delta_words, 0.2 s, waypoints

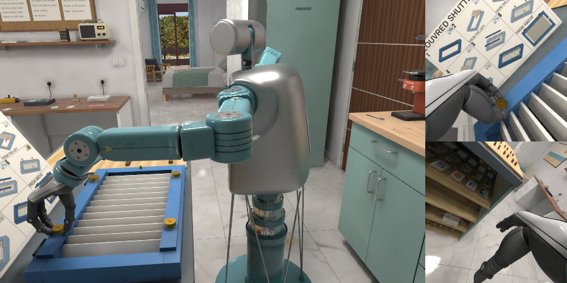R 68 545 1533, 8 100 -2, -96 8 28, 96, tips 15 -12 123, 21 106 124, 4 106 125. L -356 391 572, -1 100 0, 100 1 1, 22, tips 15 -25 124, 21 -64 126, 4 -60 125. Base. Camera 1340, -1 33 94, 100 2 0

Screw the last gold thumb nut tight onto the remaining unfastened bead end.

R right 0 L right 0 tipaway 0 close 4t501498500i500502499m500504500 B500500500
